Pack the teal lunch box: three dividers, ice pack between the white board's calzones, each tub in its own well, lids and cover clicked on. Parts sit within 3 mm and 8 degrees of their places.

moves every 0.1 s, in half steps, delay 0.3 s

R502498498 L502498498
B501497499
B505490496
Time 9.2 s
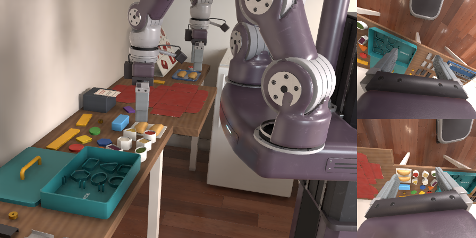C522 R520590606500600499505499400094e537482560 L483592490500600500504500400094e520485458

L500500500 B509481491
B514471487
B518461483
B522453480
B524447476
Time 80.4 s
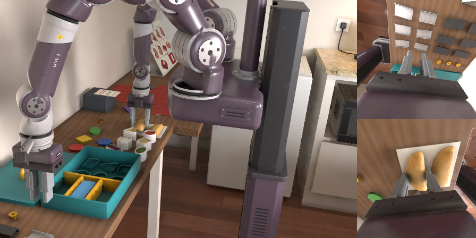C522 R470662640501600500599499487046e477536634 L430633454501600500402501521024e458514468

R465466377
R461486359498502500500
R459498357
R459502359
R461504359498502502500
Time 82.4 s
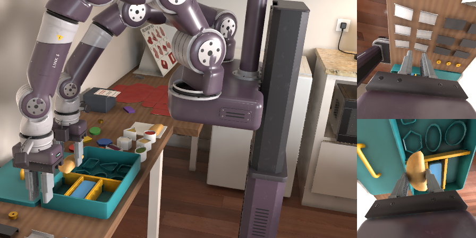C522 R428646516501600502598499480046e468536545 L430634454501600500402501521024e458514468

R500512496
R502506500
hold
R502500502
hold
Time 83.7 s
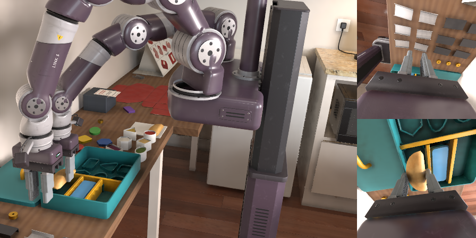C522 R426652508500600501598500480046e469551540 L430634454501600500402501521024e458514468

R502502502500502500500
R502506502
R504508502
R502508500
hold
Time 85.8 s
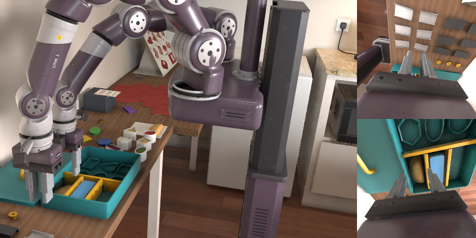C522 R429649516500600501598500479056e468540543 L430634454501600500402501521024e458514468

R559498625502498498500
R561498625
R560498627
R558498627
R558498627
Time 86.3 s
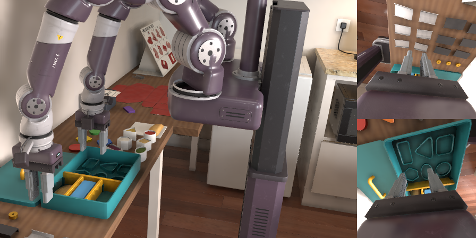C522 R443647547501600500598499479056e466524557 L430634454501600500402501521024e458514468

R557498623
R557498621502498498500
R555496623
R559496625
R558496627
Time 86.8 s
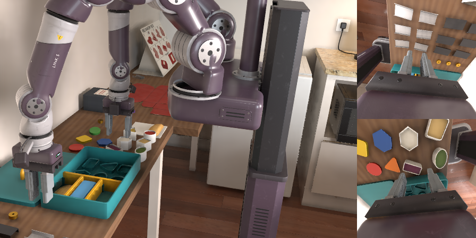C522 R459646579501600500598499480056e465519580 L429634454501600500402501521024e458514468

R556496629502498498500
R556498629
R556504627
R553510619
R544518597
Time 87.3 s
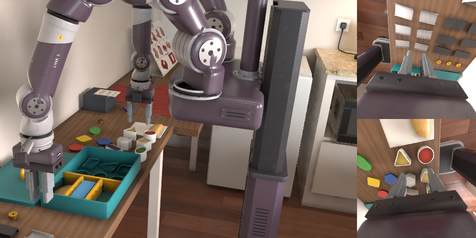C522 R474646610501600499598499481056e480519608 L430633454501600500402501521024e458514468

R529530566
R514532534
R504524515
R501512506502500500500
R502506502
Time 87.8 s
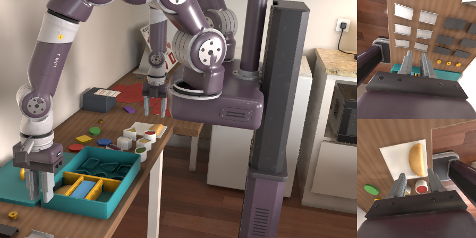C522 R485650635501600499598499482056e491523630 L430633454501600500402501521024e458514468

hold
hold
hold
hold
hold
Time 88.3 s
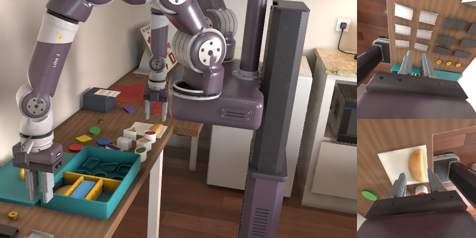C522 R486654637501600500598499482056e492527631 L430633454501600500402501521024e458514468

hold
R500500498
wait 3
R502512498500500500505
R502526498500502500500
R502540498
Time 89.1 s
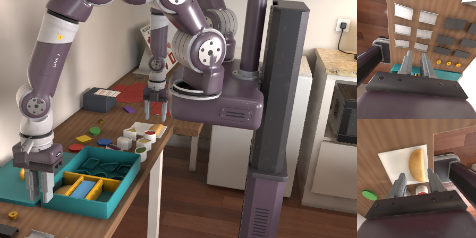C522 R486654637501600500598499482056e491527631 L430633454501600500402501521024e458514468

R502546500500502500500
R502538500
R502522500
R502510500
R502504500
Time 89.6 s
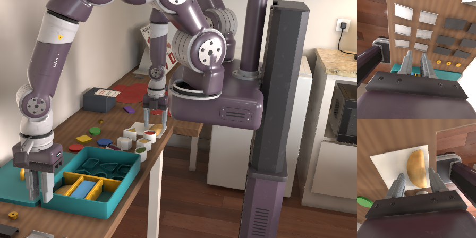C522 R486664636502600499598498480061e491535631 L430633454501600500402501521024e458514468

hold
R500500500
hold
hold
hold
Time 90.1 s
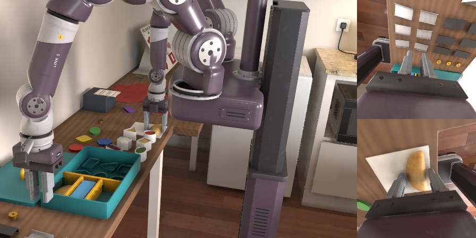C522 R486666636502600500598498480061e491539631 L430633454501600500402501521024e458514468

R502498500500500500479
hold
hold
hold
R502488498
R502470498500500500492
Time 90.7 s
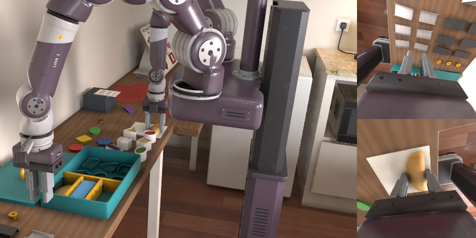C522 R486666637502600500598498480047e491539631 L430633454501600500402501521024e458514468

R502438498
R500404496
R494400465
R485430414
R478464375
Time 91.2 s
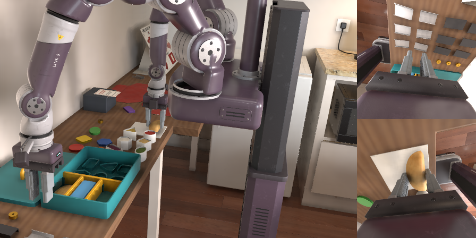C522 R486660636502600500598498480046e491533630 L430633454501600500402501521024e458514468

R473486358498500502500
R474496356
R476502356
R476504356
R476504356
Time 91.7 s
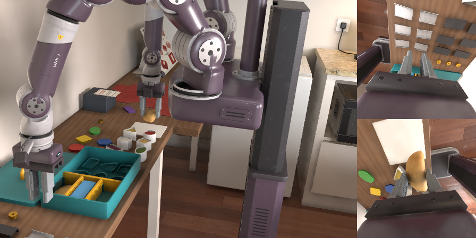C522 R481644615502600502598498480048e489517609 L430634454501600500402501521024e458514468

R476502356
R478502357496500502504
R480504357e478506389 Le498500500
R479504359
R482504357
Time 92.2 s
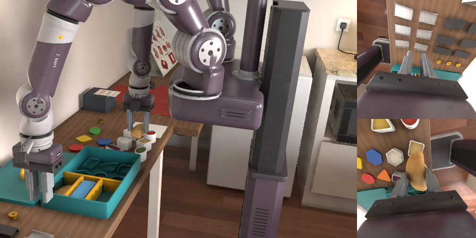C522 R473644578501600502598499480046e484517579 L429634454501600500402501521024e458514468

R478502357
R474500356
R473500358
R475504362
R476510369
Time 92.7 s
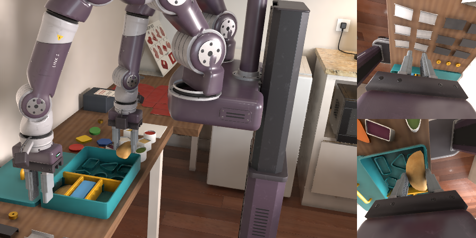C522 R466645541501600502598500480046e484521553 L430634454501600500402501521024e458514468

R480516389
R487524420
R493526455
R498520482
R500512496
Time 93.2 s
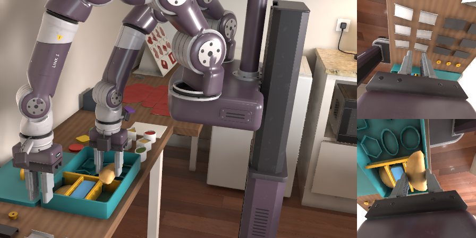C522 R459647508501600502598499480046e486532536 L430634454501600500402501521024e458514468

R502506500
hold
hold
R502498500
hold
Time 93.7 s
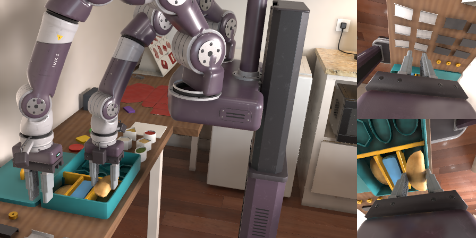C522 R458652502501600501598499480046e485539534 L430634454501600500402501521024e458514468

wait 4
R502498502
hold
hold
R500500504500498500500
R500504504
R500506504
R500506502498500502500
R502504502
hold
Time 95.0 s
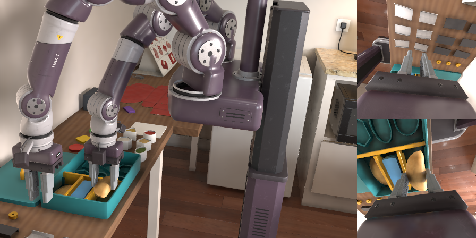C522 R457653502501600501598499481046e485540534 L430634454501600500402501521024e458514468

R502500500
hold
hold
hold
hold
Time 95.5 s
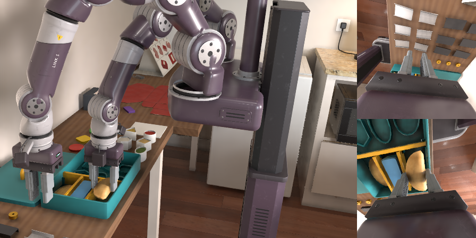C522 R457654502500600500598500481046e485541534 L430634454501600500402501521024e458514468

R502500500502500500500
hold
R502498500
hold
hold
R502498502500500500510
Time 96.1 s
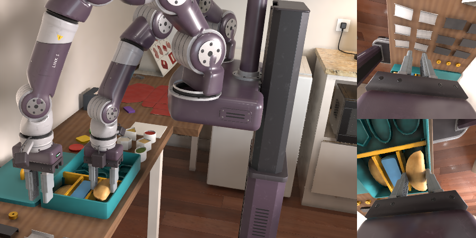C522 R457654502500600501598500481046e485541533 L430634454501600500402501521024e458514468

hold
R502496502
R503482506
R508468519
R516464556500502500500
R526470593
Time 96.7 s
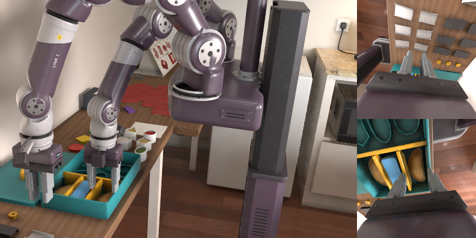C522 R457654502501600501598500481056e485541533 L430634454501600500402501521024e458514468

R533480620500504500500
R536490633
R537496637502504498500
R537498637502504498500
R537498637502504498500
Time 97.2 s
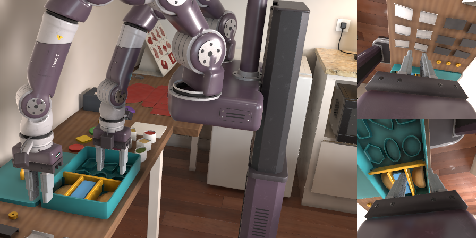C522 R462647519500600500598500479056e485528542 L430634454501600500402501521024e458514468

R537500635502504500500
R536506629502504500500
R533510618
R524514591
R517518564
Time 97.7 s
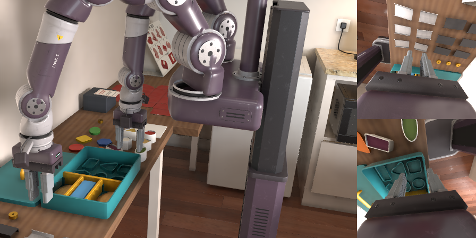C522 R471646554501600500597500476056e482520560 L430634454501600500402501521024e458514468

R508516535
R502512516502502500500
R499506506
R500504502
hold
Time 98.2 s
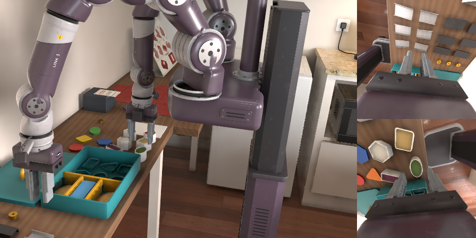C522 R477650574501600500597499475056e484523576 L430633454501600500402501521024e458514468

hold
hold
R504510500500500500493
R504522500
R504536502500498500500
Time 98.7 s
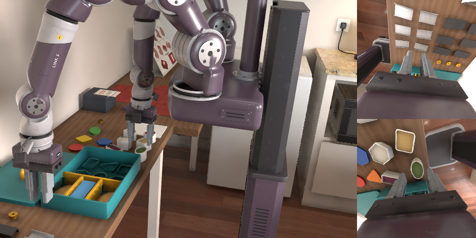C522 R476652575501600501597499474056e485525577 L430634454501600500402501521024e458514468

R504542502
R504536500
R502522500
R502510502
R502504502
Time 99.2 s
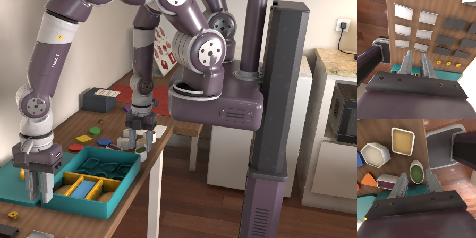C522 R477659575502600501597499475049e485532577 L429634454501600500402501521024e458514468

hold
hold
hold
R502500500500500502460
R502500500500500502460
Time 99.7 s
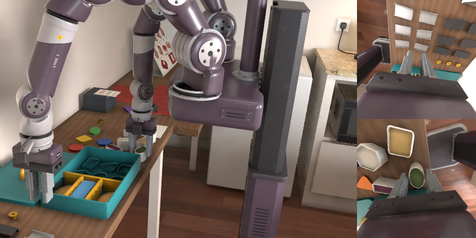C522 R477662575501600501597499475049e485535577 L430634454501600500402501521024e458514468

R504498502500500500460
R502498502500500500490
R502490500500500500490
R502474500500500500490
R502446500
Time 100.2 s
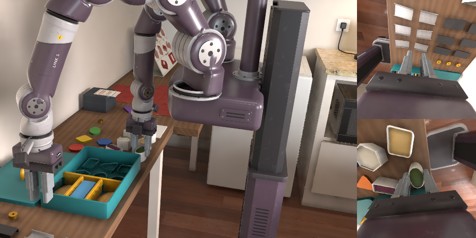C522 R477662575501600501597499475037e486535577 L430634454501600500402501521024e458514468

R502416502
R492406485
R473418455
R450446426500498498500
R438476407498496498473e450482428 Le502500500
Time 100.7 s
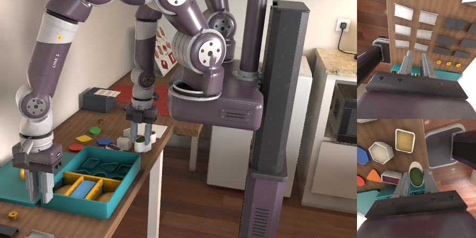C522 R476649575500600501597500475038e487525577 L430634454501600500402501521024e458514468

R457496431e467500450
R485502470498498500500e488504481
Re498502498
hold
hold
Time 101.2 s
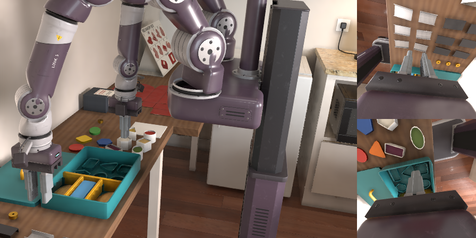C522 R465640558501600501597499476000e479513564 L429634453501600500402501521024e458514468

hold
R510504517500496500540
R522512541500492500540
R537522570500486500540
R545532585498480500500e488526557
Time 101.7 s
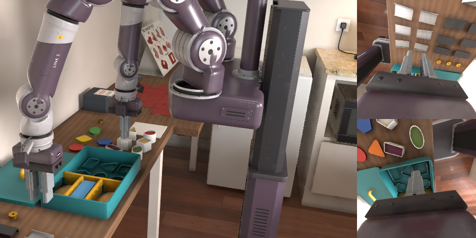C522 R465640558501600501597499477000e479514564 L430634454501600500402501521024e458514468

R538542571500480500500e479538548
R523544543500486500500e483544528 Le498502500
R510532519
R503520506
R502510500
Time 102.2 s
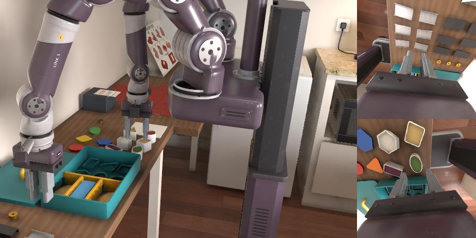C522 R473648574501600500600499491049e475519574 L430633454501600500402501521024e458514468

R502504500
R504500502500498500500
hold
hold
hold
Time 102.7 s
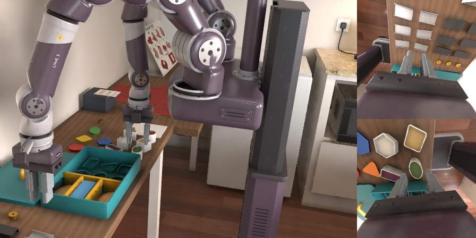C522 R474652576501600500600499492049e473524576 L430634454501600500402501521024e458514468

R500510502500492500500
R500522502500486500500
R502534502500484500500
R500540502500488502500
R500534502
R500522502500498502500
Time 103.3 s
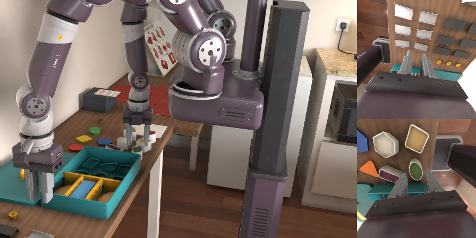C522 R474654576502600500600498498049e472527576 L430634454501600500402501521024e458514468

R502510502
R502504502
R502500500500500500500
hold
hold
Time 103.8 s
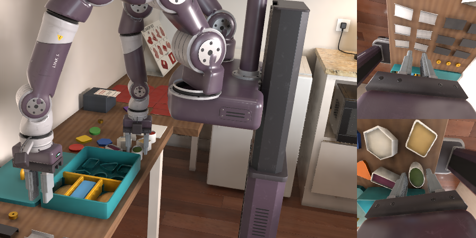C522 R474662576501600500600499504049e470535576 L430634454501600500402501521024e458514468

hold
R502500502500500500460
R502500502500500500460
R502498502500500500460
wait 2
R502500500500500500460
R502500500500500500490
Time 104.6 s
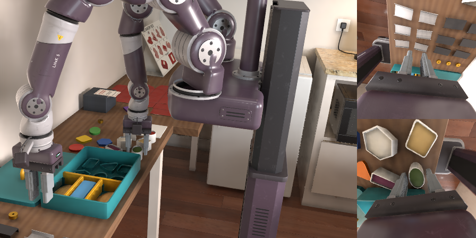C522 R474662576501600500600499504049e470535575 L430634454501600500402501521024e458514468

R502500500500500500490
R502490500500500500490
R502474502
R502448502
R502418502
R492406483500502500500
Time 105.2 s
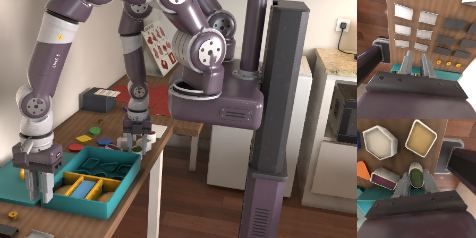C522 R474662576502600501600498504037e470534575 L430634454501600500402501521024e458514468

R475416453500506500500
R458444423500512498500e508452445 Le502500500
R442472403500516498500e499484436
R433494392500518500500
R434504388500518502500
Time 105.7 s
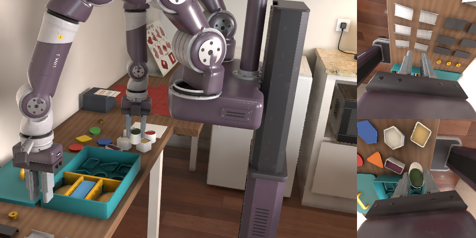C522 R471643572500600500600500502037e477516573 L430633454501600500402501521024e458514468

R439510393498518502500
R444518401498516502500
R456526423498512502500
R473534451498508502500
R488534477
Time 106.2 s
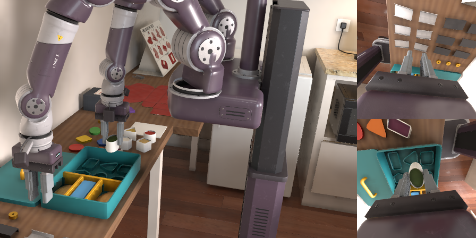C522 R455641545501600502599499487037e476518556 L429634454501600500402501521024e458514468

R497524492498502502500
R500512500
R502506502
hold
hold
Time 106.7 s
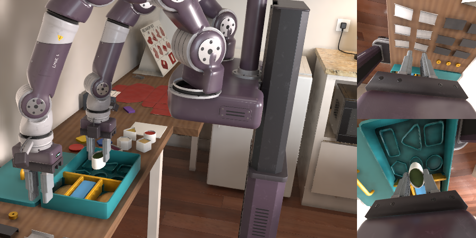C522 R448649533501600501598499480037e474528550 L429634454501600500402501521024e459514468

hold
hold
R502508500
R502520500
R502530500500502500500
R502534502
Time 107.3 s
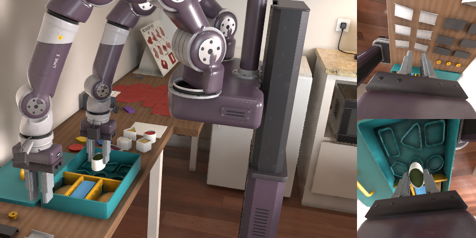C522 R448650533501600501598500480037e473529550 L430634454501600500402501521024e459514468

R502530502
R502522502
R502518500
R502516500
R502512502
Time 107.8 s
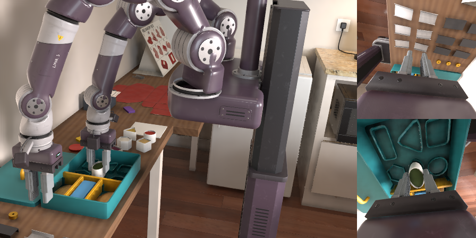C522 R448658533501600501598499479037e472536549 L429634454501600500402501521024e459514468

R502508502
hold
hold
R502502500500500500511
hold
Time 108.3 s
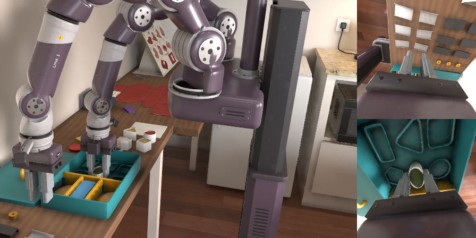C522 R448662533501600501598499479037e471540548 L430634454501600500402501521024e459514468

hold
hold
R504494502
R504476502
R502454502500498500500
R501418508500494500500
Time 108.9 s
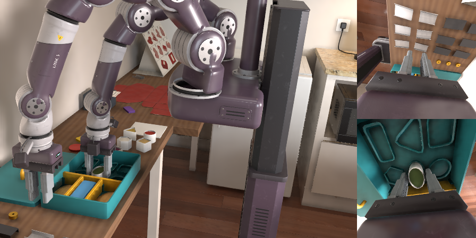C522 R448662533501600501598499479048e471540548 L429634454501600500402501521024e459514468

R504398523500484500500
R509418565500456500500
R516460608500430498500
R518490627500416498500
R517504623500412498500
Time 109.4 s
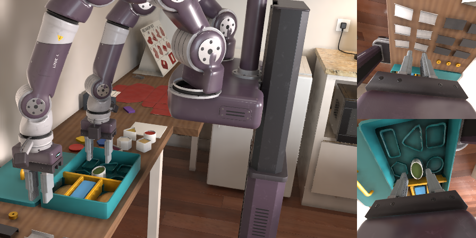C522 R448647535500600500599500485048e474526551 L429634454501600500402501521024e458514468

R517516619500414500500
R518524611502422500500
R515534582502440500500
R509542549502462500500
R503534525500480500500
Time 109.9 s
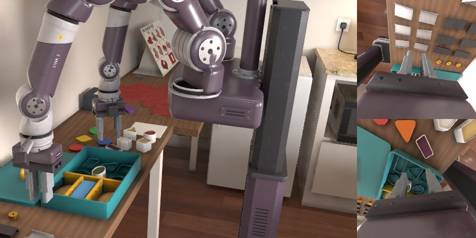C522 R452643564501600499585499553048e471519570 L429634454501600500402501521024e458514468

R503520510
R502508502
R504504500
R502502502
R502500502
